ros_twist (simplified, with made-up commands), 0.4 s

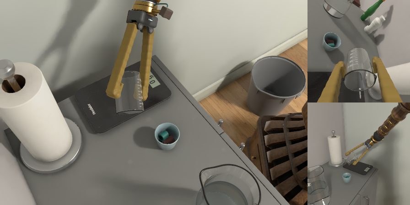R 878 122 142, 18 76 -62, 60 42 69, 86. Camera 780 617 844, 3 -55 -83, -100 -4 -1

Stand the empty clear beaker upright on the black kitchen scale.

twist: {linear: {x: 0.053, y: -0.066, z: -0.018}, angular: {x: -0.64, y: -0.25, z: 0.23}}
gripper: {position: 0.076}
